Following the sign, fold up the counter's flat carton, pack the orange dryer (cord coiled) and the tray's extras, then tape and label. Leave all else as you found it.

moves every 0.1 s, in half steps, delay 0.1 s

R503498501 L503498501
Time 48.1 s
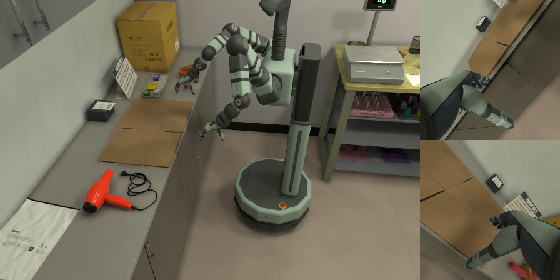C540 R449733627500600499403501524081t513490603i518589604m503590605r489590602e515666669 L485742540500600500597500476081t513510603i518411604m503411605r489410602e516638562

R503494501 L503494501
R503486503e499490498 L503486501e498490501
R503474503e497476499 L503474501e496476500
R503462503e497464499 L503460501e495464498
R503452501e499458498 L503452501e499456503
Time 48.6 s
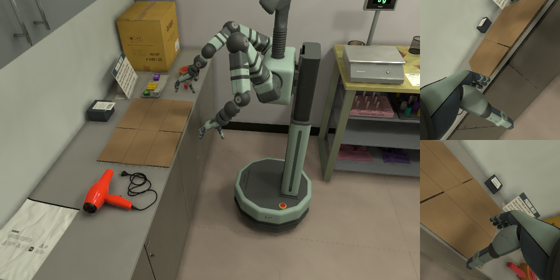C540 R449729627500600499403501524081t513490603i518589604m503590605r489590602e515663669 L485739540500600500597500476081t513510603i518411604m503411605r489410602e516636562

R503444501e501454497 L503444501e505452507
R503446501e501454497 L503446501e503454507
R503452503e501456497 L503452501e499458503
R503456501e499460498 L503456501e498460501
R503460501e499462498 L503460501e497460497
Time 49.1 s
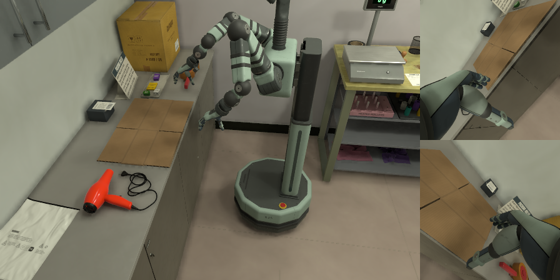C540 R449716627500600499403501524081t513490603i518589604m503590605r489590602e515651669 L485726540500600500597500476081t513510603i518411604m503411605r489410602e517624563

R503460501e499460498 L503458501e497460499
R503458503e499460498 L503456503e496460502
R503454503e499460498 L503454503e496460502
R503456503e497460499 L503456503e496458500
R503456501e499460498 L503456501e497458497
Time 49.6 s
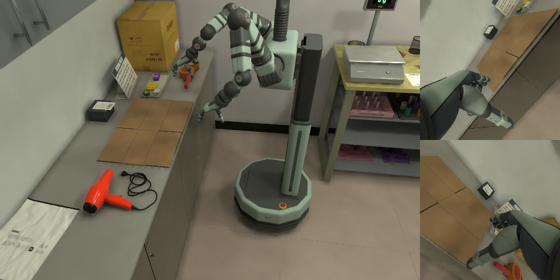C540 R449705627500600499403501524081t513490603i518589604m503590605r489590602e515640669 L485714541500600500597500476081t513510603i518411604m503411605r489410602e517613564

R503458501e499460498 L503458501e497458497
R503456501e499460498 L503458501e497460497
R503456501e499460498 L503456501e496460500
R503460503e497462499 L503460501e492462497
R505472502e496468500 L503470501e487468490
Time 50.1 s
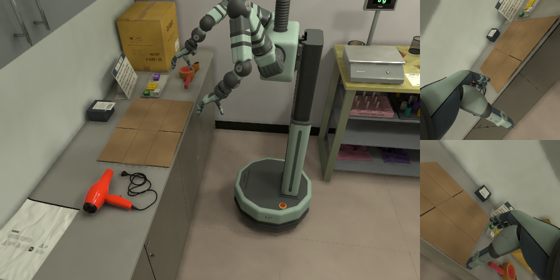C540 R449694627500600499403501524081t513490603i518589604m503590605r489590602e515629669 L485703540500600500597500476081t513510603i518411604m503411605r489410602e517601563

R503486503e496482500 L503484501e490482491
R503494501
L503498501
R503496501
hold
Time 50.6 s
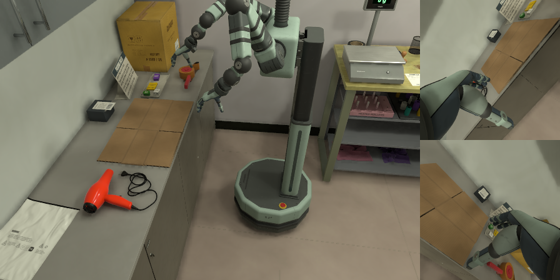C540 R449691627501600499403501524081t513490603i518589604m503590605r489590602e515624669 L484701540500600500597500476081t513510603i518411604m503411605r489410602e515597562

hold
B503502500
B511508501
B522517501
B532525501
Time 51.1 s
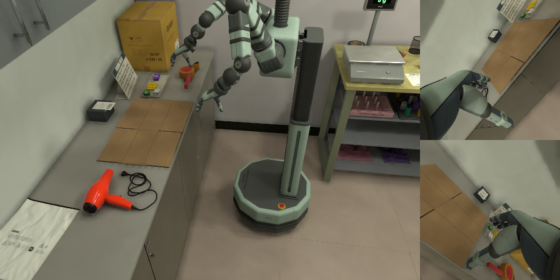C540 R447691627500600499403500524081t513490603i518589604m503590605r489590602e513624668 L483700540499600500597501476081t513510603i518411604m503411605r489410602e514597561

B541532502
B547536502
B551539502
B551540502
B550538503
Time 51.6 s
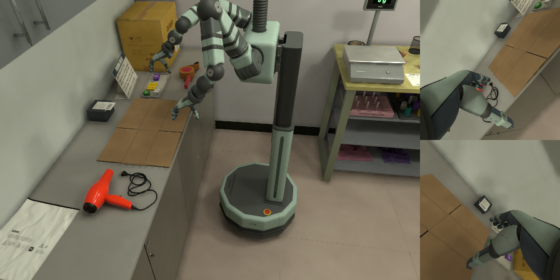C540 R418692613501600499403501524081t513490603i518589604m503590605r489590602e488624657 L455701527500600500597500476081t513510603i518411604m503411605r489410602e489597550

B545534502
B538529502
B529523501
B519515501
hold
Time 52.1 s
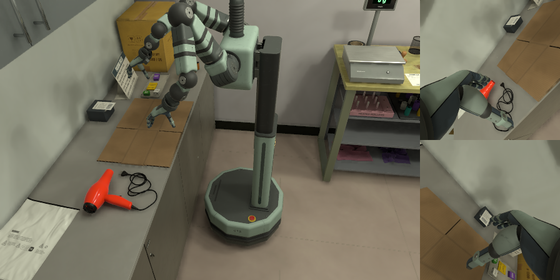C540 R395692602501600499403501523081t513490603i518589604m503590605r489590602e462624646 L432701516500600500597500477081t513510603i518411604m503411605r489410602e465597538

hold
hold
hold
hold
hold
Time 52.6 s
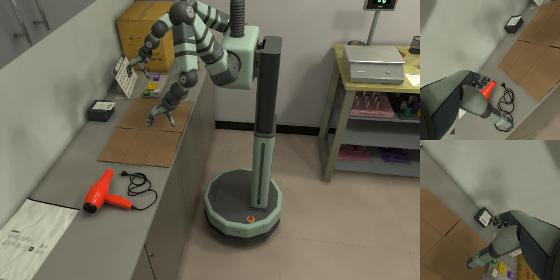C540 R396691602500600499403500523081t513490603i518589604m503590605r489590602e460624645 L433700516499600500597501477081t513510603i518411604m503411605r489410602e463597537

hold
hold
hold
hold
hold
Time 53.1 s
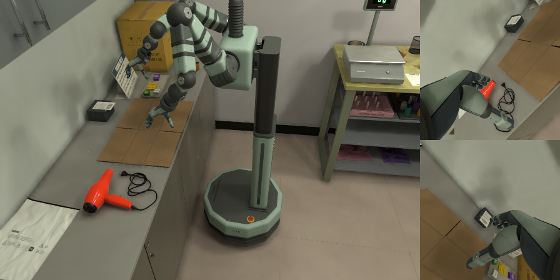C540 R395691602500600499403501523081t513490603i518589604m503590605r489590602e460624644 L432701515500600500597500477081t513510603i518411604m503411605r489410602e462597537

R505512513499496503500t500503501i500497501m500497500r500497500 L496516484506506504500t500497501i500503501m500503500r500504500
R511526526499492503500t500507501i500493501m500493500r500493500 L489534470511512506500t500494501i500507501m500507500r500507500
R516536539500490504500t500510501i500490501m500490500r500490500 L487550458515516509500t500490501i500510501m500510500r500510500
R519540546499488507500t500511500i500490500m500489500r500489500 L487558453516518513500t500494500i500505500m500506500r500505500
R522544553499486507500t500511500i500490500m500489500r500489500 L488560457517518515500t500496500i500504500m500505500r500505500
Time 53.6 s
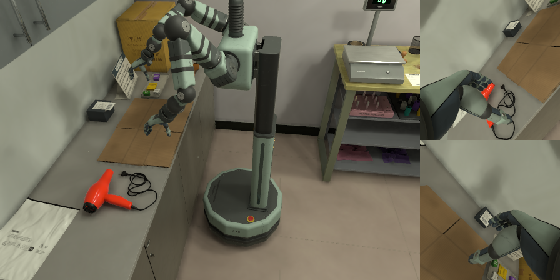C540 R397697607498600499402498518071t513498605i518580606m503582605r490582602e459625652 L429709509495600508595507469071t513503605i518420606m503418605r490418602e461602522

R521546556499486507500t500511500i500490500m500489500r500489500 L492558464514518513500t500499500i500499500m500501500r500504500
R521544554499486507500t500511500i500489500m500489500r500489500 L491554473510518513500t500485501i500508501m500505500
R521546554499486507500t500511500i500489500m500489500r500489500 L491554478509516511500t500498500i500501500m500501500r500501500
R520544552499486507500t500511500i500489500m500488500r500489500 L490552482507514512500t500493500i500503500m500503500r500501500
R519544551496486506500t500510500i500489500m500488500r500489500e511534573 L490550487506514510500t501475496i500514499m500509499
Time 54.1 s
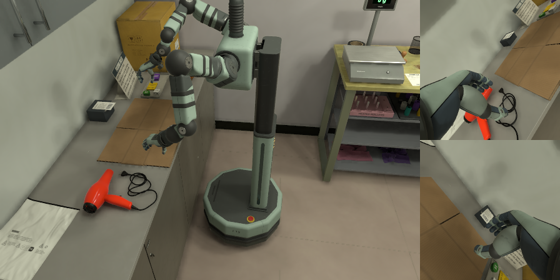C540 R401709621491600497401491505038t513514605i518564606m503565605r490565602e460628670 L426724501487597521587521456059t513494605i518424606m503423605r490422602e462622497

R520544552496486506500t500510500i500491500m500489500r500489500 L491544493505514511500t500503500i500500499m500501500
R521546554499486507500t500509500m500495500r500495500 L489542500504514509500
R520546552499486507500t500504500i500495500m500496500r500496500 L488540507502512510500
R520546552499486507500i500498500m500499500 L488540512501514508500t500508499i500496500m500498500
R520544552499486507500t501510497i500492498m500495499 L485536517501514508500
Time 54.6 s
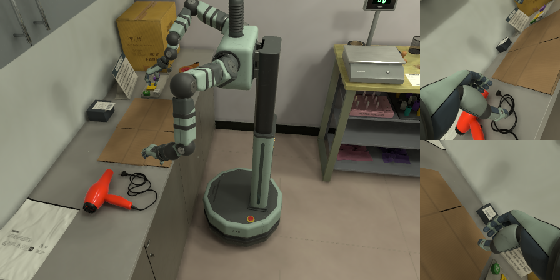C540 R405721634486599494401485493015t513526605i518553606m503553606r490553602e465637689 L422736500481595527579531447060t513496605i518424605m503424605r490423602e464638486

R519544551499484507500t500502500i500499500m500499500 L483534522500514506500
R519544551497484508500 L481530527500516504500
R520544552497486508500e543548556 L478528531498516505500
R522546552499486507500t500498500e542550549 L472524536498518505500
R519546551499486507500t500499500 L470522541500518504500
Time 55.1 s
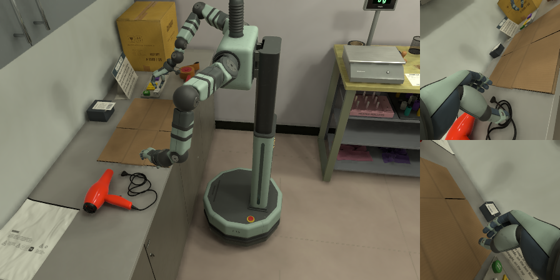C540 R409732647480598490404479481011t513528605i518551606m503551605r490552602e475647705 L417745507480594529569534436063t513498604i518423605m503424605r490423602e466648483

R519546551497484508500 L465518545500520504500
R519544551497486508500 L462516549499520503500e498536496
R519542551499486507500 L454512552499522503500e484536504
R517542551499486507500 L449508554501524502500e461532521
R519544551499486507500 L442506559503526501500
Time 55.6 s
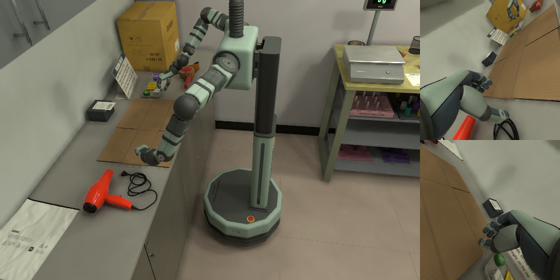C540 R414745662475596485410472468012t513527604i518551606m503551605r490552602e487660715 L404751520485593532553535423063t513498604i518423605m503424605r490423602e462659484

R519544551499486507500 L438504565503528501500
R517540545499488507500 L443504561503526501500
R514532538498490505500 L452500551504522500500
R509516522 L474498531502512499500
hold
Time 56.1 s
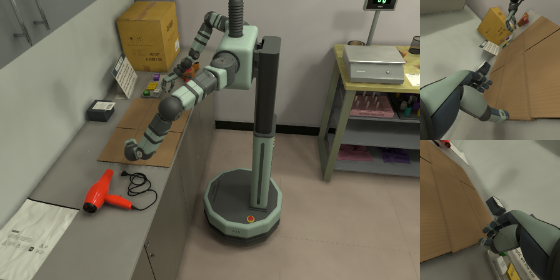C540 R417754672473594482414467460012t513527604i518551606m503551605r490552602e490665717 L391752532492593537537537415063t513498604i518423605m503424605r490423602e449666494

R504498498501500502500
hold
hold
hold
hold
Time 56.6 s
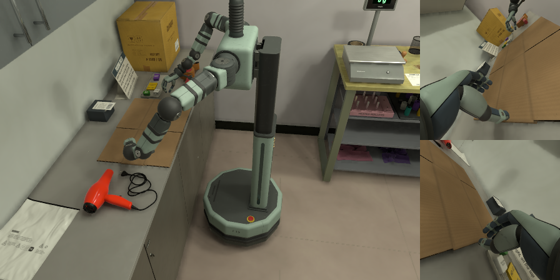C540 R417754672472594482415467460012t513527604i518551606m503551605r490552602e491666717 L391752533492593537537537415063t513498604i518423605m503424605r490423602e448667495

hold
L504496500
hold
L503496501
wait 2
R501528497 L499530503500502500500
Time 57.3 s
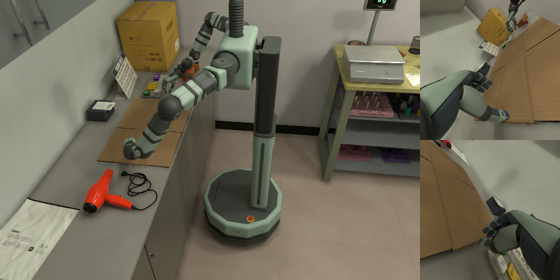C540 R417754672472594482415467460012t513527604i518551606m503551605r490552602e491666717 L391751533492593537537537415063t513498604i518423605m503424605r490423602e448667495

R502558495 L498562505
R504568494 L500572504
R503554497500502500500 L501556502
R504538498 L503540501
R504526500 L504524500
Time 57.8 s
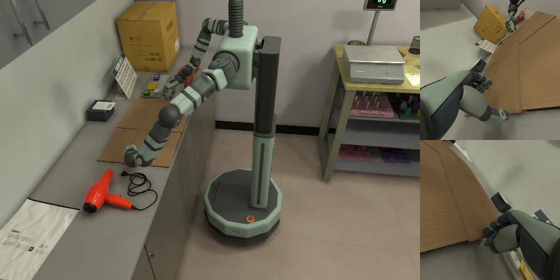C540 R417766671472594482414467460012t513527604i518551606m503551605r490552602e486674713 L390764533493593537536537414063t513498604i518423605m503424605r490423602e447681500

L505510502
R503504501 L503502501
hold
hold
R499504498t500498501 L505502511
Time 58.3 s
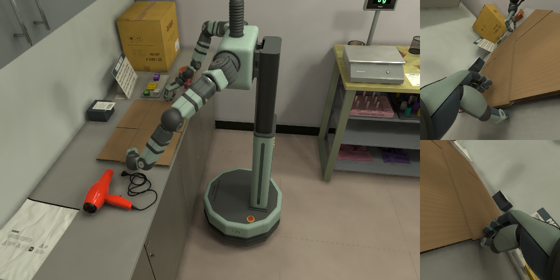C540 R417769670472594482414467461010t513528604i518551606m503552605r490552602e485677712 L390767533492593536536537414062t513497604i518423605m503424605r490423602e448685501

R500502496 L509500516
R502502488t500497501 L511500515
R505502481 L513498505
R507504471 L513496490t501500501
R510504463498498501500 L511494476503500501500
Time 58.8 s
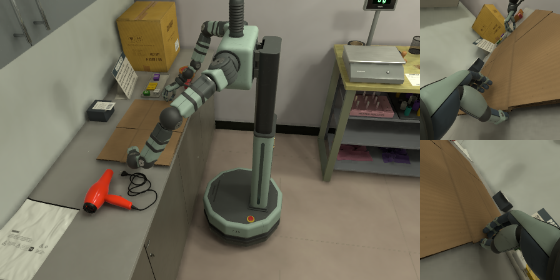C540 R417769669472594482414467461011t510528604i518551606m503551605r490552602e485676711 L392767535492593536536536414063t511499604i518423605m503424605r490423602e447683501

R510504468490500506500t505497501e507526497 L510490476507500501500t503498501
R509504481479504513500t507497501 L507486486512502503500
R510506494473506518500 L505482496517504504500t503495501
R507508497469506519500t509498501 L504478498519504503500t503494501
R507508497475506517500 L505468502524504505500t504493501
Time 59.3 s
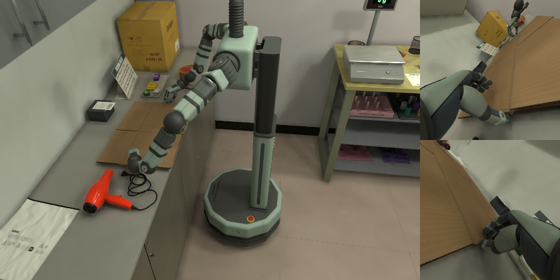C540 R418769664464589473416456467012t508527604i518551606m503551605r490552602e487683711 L393765530491590543534543416067t511502604i518423605m503424605r490423602e451687499

R507506495483504511500t509498501 L506458504526504506500t504492501
R503506492t509497501 L505464511522504506500t504490501
Rt510496501 L504476520512504503500
L503486527507502501500t505489500
Rt509496501 L503490529t505490500
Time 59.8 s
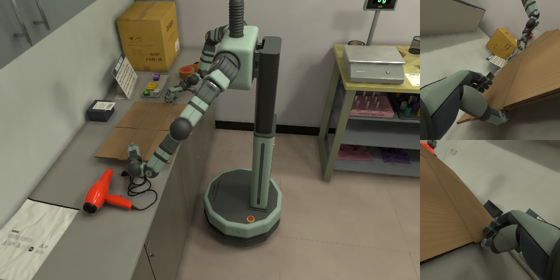C540 R418769664455582464420445476011t511528604i518551606m503551605r490552602e490689710 L394757532489581558528558424066t511501604i518423605m503424605r490423602e455693498

L504494531t506488501
Rt510497501 L505498533
Lt507489501
hold
Lt504494501
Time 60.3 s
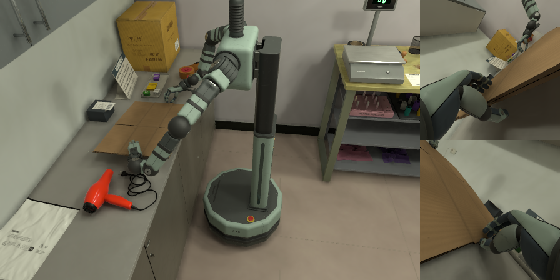C540 R418769664455582464420445476012t513527604i518551606m503551605r490552602e490689710 L395756535490581558528559424060t514495604i518423605m503424605r490423602e454691498

Lt503495501
L502500514t503496501
L502500521t502497501
L502498525
Rt509497501 L502500525t502496501
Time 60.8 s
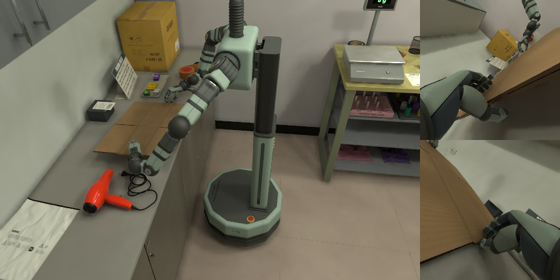C540 R418769664455582464420445476012t512527604i518551606m503551605r490552602e490689710 L395756535490580559528559424061t514497604i518423605m503424605r490423602e454691498

hold
Rt510497501 L502502521500500500500
hold
hold
Rt511498501
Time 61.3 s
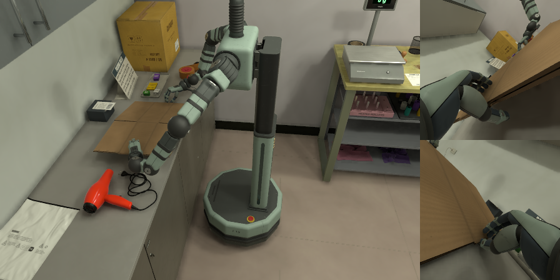C540 R418769665455582464420445476012t512527604i518551606m503551605r490552602e490689710 L395755536489580559528560425065t513499604i518423605m503421605r490423602e454690498

Li500501500m500503501
hold
R502504488494500496500t511494501i500504500m500504500r500503500 L501492519t503492502m500504501
R500502489488502492500t511489501i500508500m500507500r500507500 L502466525
R498498490483504485500t512484501i500510500m500510500r500510500 L503440529m500505501
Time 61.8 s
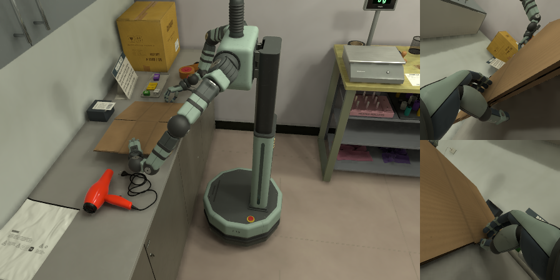C540 R418769665456582462418446478017t512525604i518554606m503555605r490555602e490689710 L395752537489579560527560425066t512500604i518423605m503421605r490423602e453686496

R497496493479506481500t512480500i500511500m500511500r500511500 L508420534t502491501i500504500m500503500e501392461
R496494495475508478500t513477499i500511500m500512500r500511500 L510410539t502478500i500513501m500508500r500503500
R497496497475508476500t513475497i500512500m500512500r500511500 L514406548t503461493i499524498m500514498r500506500
R495496498474510474500t512474496i500512500m500511500r500512500 L516410554t504454488i499530496m500518498r500509500
R495498498472510475500t512479496m500508500 L517414562t504469492i499524497m500513498r500507500
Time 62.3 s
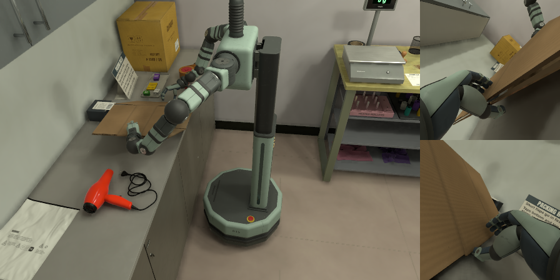C540 R416767665467581451410458491055t515502604i518570606m503570606r489570603e490686711 L396732545489579560528561426045t512482604i518426605m504423605r490426602e455666489

R492498497472510475500t511487497 L519422570495500498500t503490499i499516499m500508500
R492498497472512475500t512497499 L519426581493500499500t503498501i499509500m499503500r500503500
R490494498472512475500t514504500 L519432585t504505501i500504500m499500500r500501500
R490496498472512475500t507522505i499493500m500496499 L521436587496500495500t505505501i500501500m499498500r500499500
R488496498471512473500t503546502i499478499m500489499 L519440587500498494500t506503501i500501500m500497501
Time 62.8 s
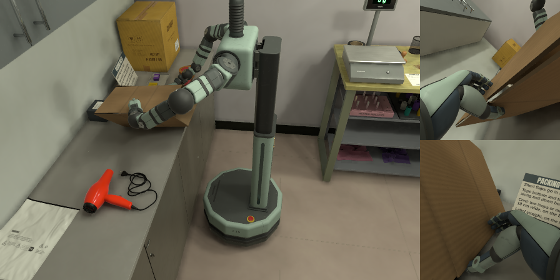C540 R414766667480573435402481508076t511489602i518579605m503576605r489577602e489684712 L400710565489579560528561425054t510493605i517428605m503426605r490429602e461651485

R488496498471512471500t505564490i499466495m500483497 L520446589502498490500t506501501i500499500m500497501
R488494503477512475500t503501500i500506500m500504501 L518454584507498486500t506499500
R494494500485508485500t506478500i501519501m500510501 L514468570514498481500t506496500
Rt503463502i501525501 L508478555520496476500t500493500i500502500
R502498499t503474498i500509499 L504484546524494470500r499501500
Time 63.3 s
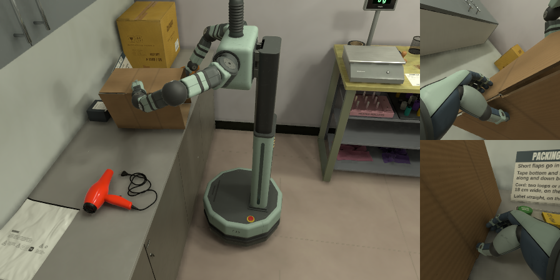C540 R412766667487564424401499517049t512512605i518573606m503574606r489577602e488684711 L402700582496575566536563431063t512500604i518426605m503423606r490425602e456647489

R503498501t503483497 L502486540526494469500
Ri500499500 L501490539526494469500r499502500
R503500501t502496499 L502492536526494469500r499502500
Rt501501500i500498500 L502496530526494469500t504493501
R502500499t501504501 L500500522525494472500t504492501i500502500m500502500
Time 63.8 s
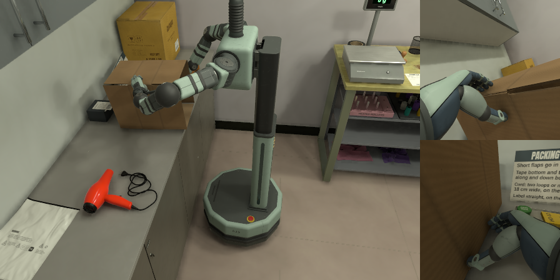C540 R412766668487564424401499517073t514492602i517578605m503576605r489577602e488684711 L402697593510556582555565448061t509498604i518427605m503423606r490422602e448652495

Rt500506501 L500504520527494471500t504494500i500499500r499502501
Rt500508501 L499506518526492469500t504496500r499502501
R502498499498500501500t500508501 L498510516526492469500t504497500i500497500r499502501
R500494500494498502500t500507500 L498514512524490470500t505498501r498501500
R501482502487496510500t500506500 L498518505526486474500t505497501i500502500r497501500
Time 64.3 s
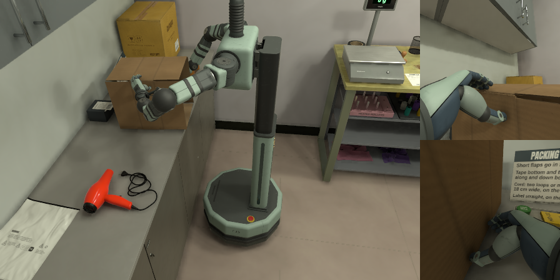C540 R413765668487563424401500517064t513499604i517576605m503576605r489577602e488684711 L402696598517532593572560466060t507498604i518426605m504424606r493417602e443661500

R501472502482494514500t501504500 L499522498527480476500i500502500r496501501
R502466504478494516500i501500500 L501526493527478476500
R502466504478494516500t504500501 L502530490526478474500r496503502
R502468504479494517500 L501532491526478474500t503499500r497503501
R502468504479494517500 L500530494525480477500
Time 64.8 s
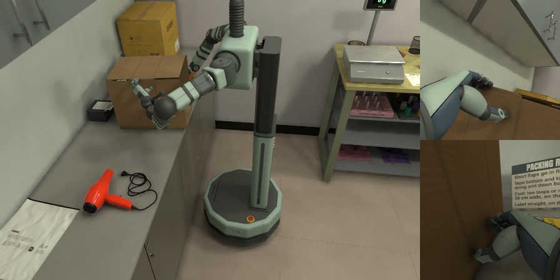C540 R413758669484548414401490512059t513505604i518576605m503576605r489577602e491688711 L402699597506505600586551493060t511496605i518428605m507418606r490415602e442673503

R502464504477494516500t502499500 L500530494522486480500t501503500i500496500m498503500r500508500
R503456503475494519500t500499500 L500530496513494486500e504542516
R504450500475496523500t499498500 L502544499501506493500t500503500
R506444498472496527500t498498500 L501552502496514500500t499502500
R504442498470498526500 L499556503493516503500
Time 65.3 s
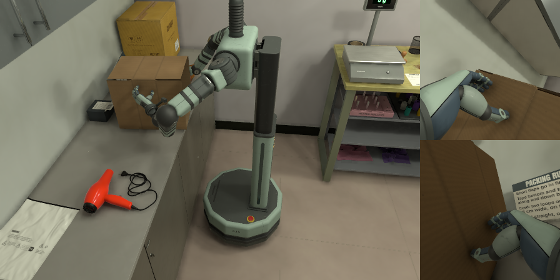C540 R413747670482526405404475511061t514503604i518576605m503576605r489577602e494696709 L401709597501493600592540501062t513498605i518424606m504424606r490423602e443684507

R504446498471498525500 L500558504492516501500
R503446497471498525500 L502556504492516501500
R504458494478498520500 L503560503494514500500
R502476490487498510500 L503566503t500499500e513556531
R499490487 L503558507m499501500e522558526
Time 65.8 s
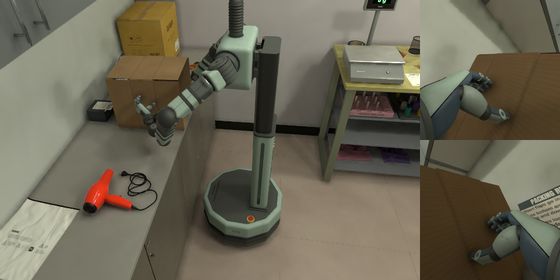C540 R414734670482500402410459517063t512501604i518576605m503576605r489577602e495706701 L401724597515499599590541487064t512499605i518424605m504422606r490423602e442691513

R499496481498500501500t502502501 L505534513
R500498478t502503501 L505512517
Rt503504501m500502500 Lm500502500
Rt503505501 L507502517t495500500
Rt504506501 Lt494500500m500502500
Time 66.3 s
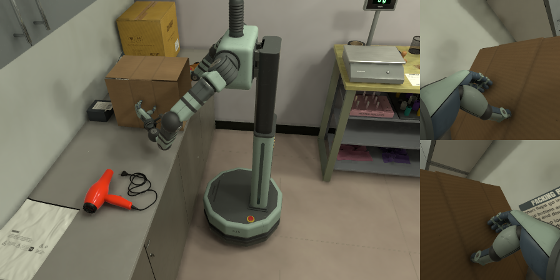C540 R414733669482500402410459517064t511499604i518576605m503575605r489577602e495707701 L401730597516500599590540486062t517498605i518424605m504423605r490423602e445698516

Rm501503501 Lt493500500
R497488477497500499500t504507501 L509492516t492500500
R501468476498500494500 L510472513500500496500t491500500m499502500
R507450471496502486500t505507501e517432562 L511450511499502487500t491499499
R518444466494504474500t505507500 L513436505497506477500
R528442462492506466500m499502501 L517436499496508469500t496495500m501499501
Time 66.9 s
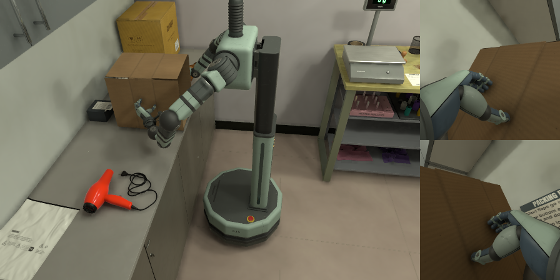C540 R413728668481500402409463517064t511501604i518577605m504577605r489577602e497699708 L401726597516500599592536485065t511501604i518424605m502425604r490423602e443693512

R529446460491506463500t506506501i499498501 L514440498494508466500t498495500m502499501
R522450460491506463500 L510444498493508464500t499495500
R516454461490504461500t505505501i499497501m499499501 L504446498492508464500t501494501m503499502
R512458460490504461500i499496501 L500452500492506464500t503494501
R508464462490504461500 L496458502492506464500t503494501
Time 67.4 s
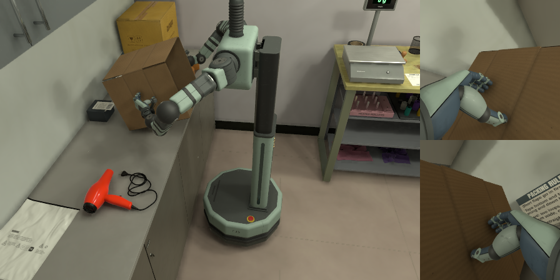C540 R418714663475499403403494525063t513504605i518579605m504580606r489577602e508679721 L402713593522501598598505478064t508500604i518424605m503424604r490423602e445673499

R506468463491504463500t504503500i500495500m499497500 L493464503492506464500t504494501
R502472462491504463500i500494500m499496500 L489468505492508464500t504494501
R498478464491504463500t503502500 L485474506492508464500t504494501
R492484464488504462500i500494500m500496500 L481480506490506465500t504494501
R490490465489502463500t501503500i500494500 L479486507491506467500t504494501
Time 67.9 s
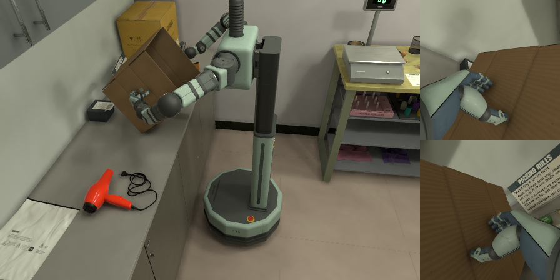C540 R418707659469500405408527530063t515503605i517578605m503578605r489577602e513670724 L397706589527501596592471474063t510499604i518424605m504423605r490423602e448662494

R488494466489502463500i500494500 L477492507490506465500t504493501
R488498466489504463500t500503501i500494501m500497501 L477496507490506465500t504493501
R486504467487504464500t499503501m500497501 L475500508488506466500m499500500e473488529
R486510467487502464500 L476508510488508466500e471496534
R483516466487502464500t498504500i501496500 L476516510485508465500t504494500
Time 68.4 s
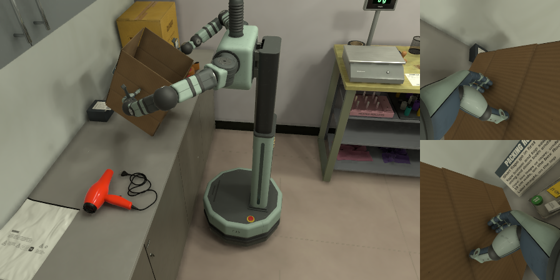C540 R414707655464500407426561529062t515502605i517575605m503577605r489577602e508666723 L388706587533501594575439474062t512498605i518424605m504422605r490423602e444657499

R483520466487504464500i501497500m501497500 L478522509485506465500m500501500
R485524465486504467500t497504500 L480526509486506467500
R490528465486504467500e454508484 L484530509486506467500m500502501
R492534466486504467500t496503500i501499500 L485536511483506466500t504495501
R493538468488502471500 L489538511485506469500m499503501
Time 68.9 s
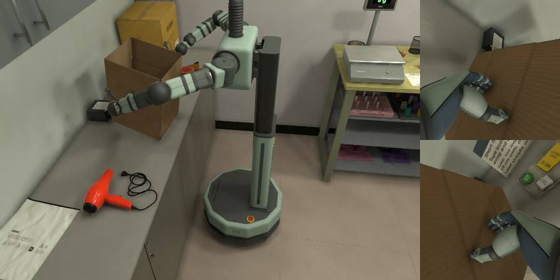C540 R410713651459501409448582524061t515502605i518575605m503577605r489577602e501666721 L380712584538501593554419479062t512497604i518424605m504421605r490423602e437658508

R495536472491500478500t496503500i501499501 L497538514488506477500t504496501m499504500
R498530475495500487500i501500501 L504532516494504485500
R501524478t495503500 L510524518
R504518479t498502500i499502500 L512514519t505494501
R503514481t499500500i498505500m500502500 L510508520m499500501
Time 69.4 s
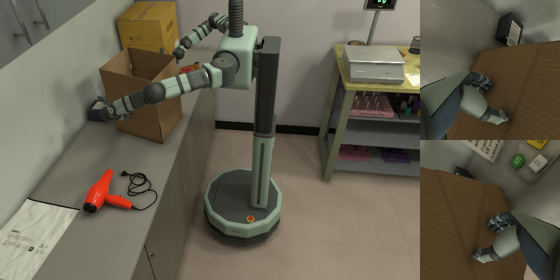C540 R408721649456501410463591519056t511504605i520571606m504574605r489577602e496668719 L377722583541500591538409484064t513501604i518424605m504425605r490423602e432663517

R501508482i498506499 L510504520t503491501
Rt500501500i497508499 Lt503489501m498497502
Rt501501500i497510499 Lt503488501m498495502
R497502484499496498500i497509499m499502500 L518500516t503488501m498493502
R486502488499498498500i498508499 L530500514498504501500t502488501m498492502
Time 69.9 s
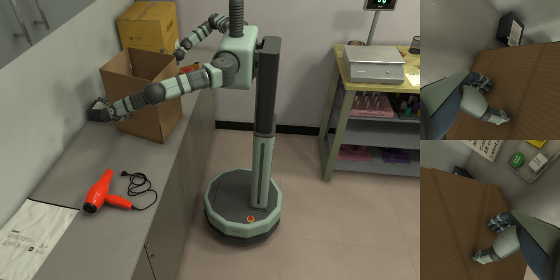C540 R408723649456501410463591519060t511502604i518574605m504575605r489577602e495669719 L377722583540501591538409484062t514501604i518424605m503429605r490423602e432664518

R473500492500502500500t501503501 L541500509500508500500t502488500m499491501
R460498493500506500500t502504501i501499500m499505501 L552500506499510498500t501488500
R454498493t503504501i502496501 L559500506499510498500t500489500m499492501
R452500490502502499500 L561500507m500493501
R454500489m499503501 L558500508t499494500
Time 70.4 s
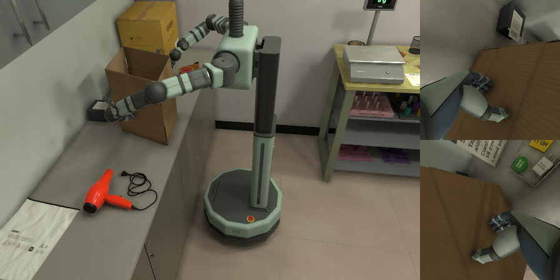C540 R401723651453500412464591519063t513503605i517580605m504577604r489577602e491669716 L385723582545501589536409483059t515495605i518424605m502424605r490423602e434661513

R463500490m499502501 L550498505t499497500
R475500493t497500500i500499500m499501501 L536496504501500502500t499500500m501496500
Rm499500501 L521496504t499506500
Rt496499500m500499500 Lt499508500m501498500
Rm500498500
